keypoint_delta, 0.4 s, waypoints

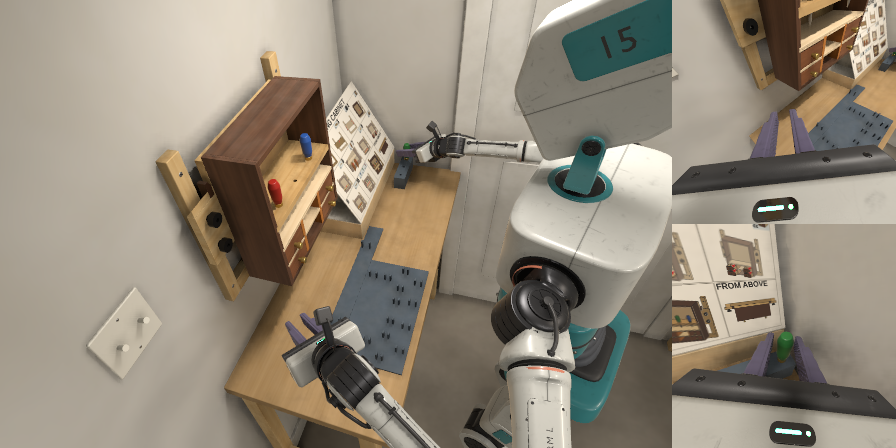R 148 959 1319, -57 47 67, 76 0 65, 38. L -157 731 459, -45 53 72, 85 0 53, 22. Base. Camera 1040, -8 70 71, 99 11 0

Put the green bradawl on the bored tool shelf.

R500500500529500524471500475 L500500500 B500500500
